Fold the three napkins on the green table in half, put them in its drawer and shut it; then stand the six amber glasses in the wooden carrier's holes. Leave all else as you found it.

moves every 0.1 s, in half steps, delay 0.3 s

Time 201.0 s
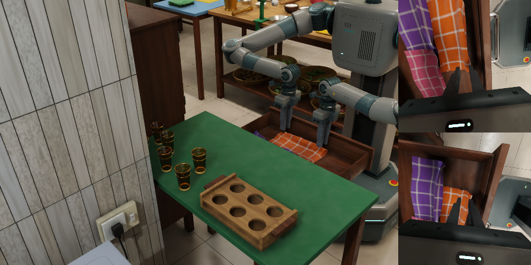C532 R583740643496600497576505565022e530666709 L615740606496600496576506565026e664668537

R502458500 L502458500
R502474502 L502474500
hold
hold
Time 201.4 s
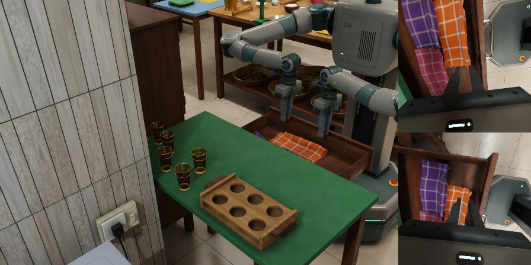C532 R583729643496600497576505565022e528659708 L615729606496600496576506565026e662662536

hold
L500498502
hold
R500498502 L502498504500500500497
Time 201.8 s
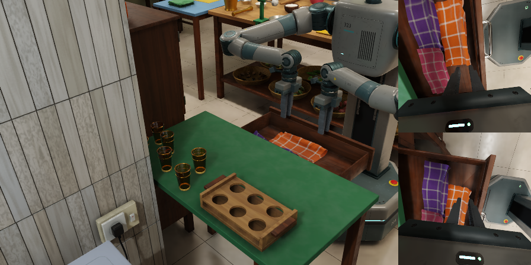C532 R583727643496600497576505565022e528659708 L615727606496600496576505565026e662661536

R495494511 L508496513
R487488524 L514492529502500500494
R475478541 L520488550
R465472557 L526486565504500498493
R456466570 L532484577503500496500
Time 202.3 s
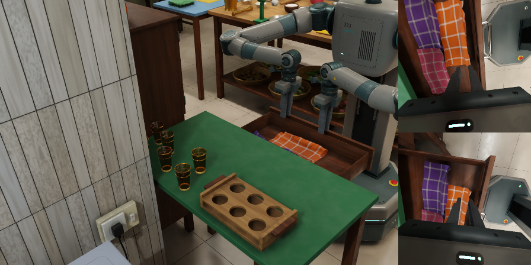C532 R582726645496600497576505565022e528658709 L616727607496600497576505565017e661661537

R454466578 L534486580503500496497
R452464583 L534490580503500496500
R451464587500498500500 L532494575503500496500
R453466589502494500500e514460629 L531498569
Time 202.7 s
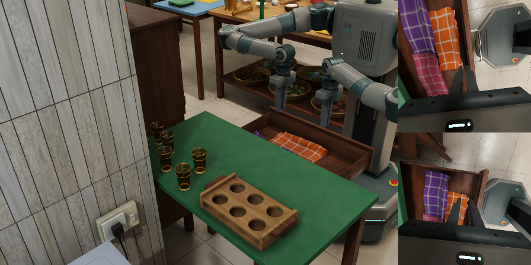C532 R575721656496600496576505565022e527654724 L621724620498600499576503565004e654662541

R453468589504490498500e522462626 L528502563
R457470590504488498500e530462623 L528506561
R457470592504486498500 L525510555
R459470594504486498500 L525514551
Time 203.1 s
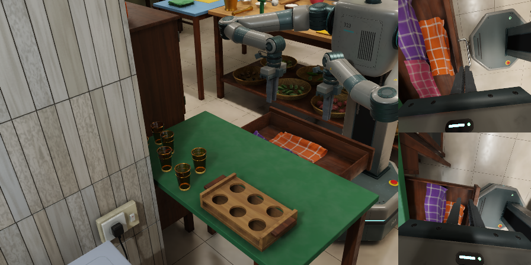C532 R568717668497600497574505567022e529648744 L625724629499600500576501565004e646665548

R464472595504484498500 L522518544
R464472595504486498500 L519520536
R466472595504488498500 L513522527500500502500
R466472597504496498500 L510528519499500504500e486504516
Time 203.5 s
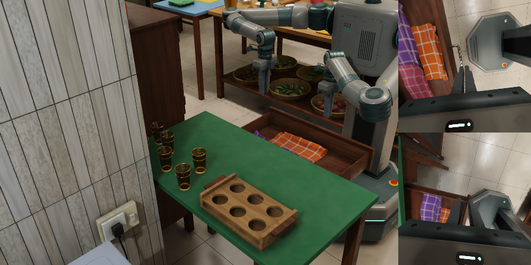C532 R560712685499600498568502574022e535643764 L629727638500600500576501565004e640669555

R468470597502502500500 L507534511495500507500e480486515
R470470599502508500500 L505542507493500509500e480490517
R472472598500510500500 L502548504493500509500
R476472600500510500500 L502552502493500509500
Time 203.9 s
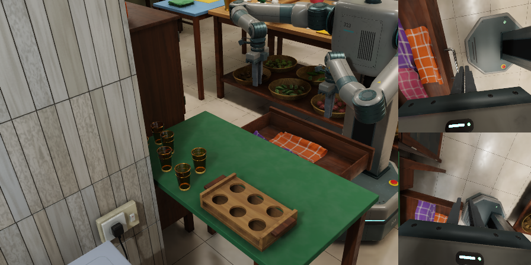C532 R555708698500600499566501576022e546640783 L630731641498600499576502565004e637671558

R476472600500510500500 L502554500493500509500
R478474600502512502500 L500552498
R480476599502514502500 L498550498
R486478593502514500500e582494562 L496546497
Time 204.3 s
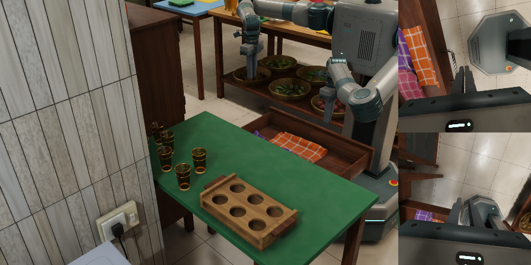C532 R551704714500600499569501572022e560637798 L630739642493600495576509565004e636673561

R488480582500512500500e577500553 L497542494
R492484564500510500500 L497532494
R496488547 L498522496
R500492528 L500512498
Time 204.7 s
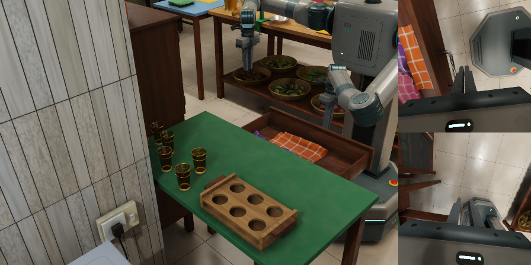C532 R547700730500600499575501566022e574635809 L629747641492599493576511565004e638678561

L500506498
hold
hold
hold
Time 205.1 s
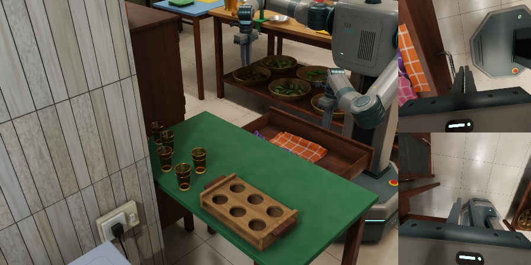C532 R547699734500600499576500565022e580636813 L629749641492599494576510565004e639679561

R502498500
hold
hold
R502498498
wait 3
L499498496
L495498491
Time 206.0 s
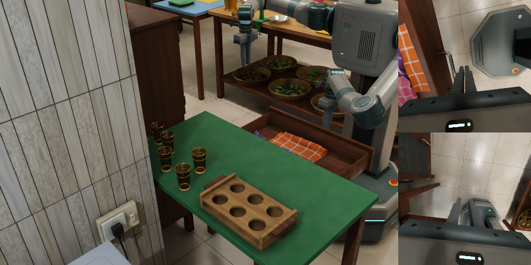C532 R547699734500600499576500565022e580636813 L629750641492599494576511565004e639679561

L490498485
L486498484
L481498480
L475498479
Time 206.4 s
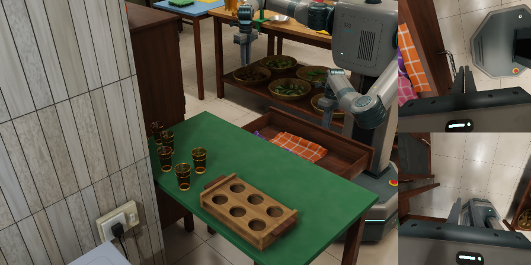C532 R547699734500600499576500565022e580636813 L628749639492599493576511565004e640679560

L468498472
L459500463498500500500
L452498458
L448498452
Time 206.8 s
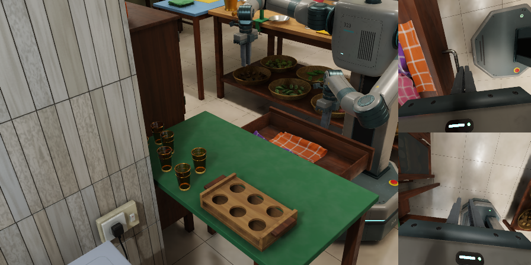C532 R547699734500600499576500565022e580636813 L625749637492600494576510565003e641677557

L443498449
L439498447
L439498445
L439498445
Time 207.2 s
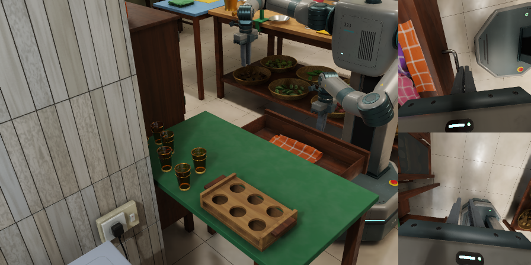C532 R547699734500600499576500565022e580636813 L617749630493600494576509564003e643673553

L436498444
L436498444e508470483
L436498444
L437498446
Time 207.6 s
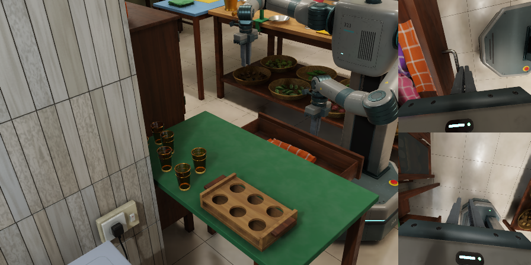C532 R547699734500600499576500565022e580636813 L608749622493600494576509564003e645669550

L437498446
L439498445
L439498445
L439498447
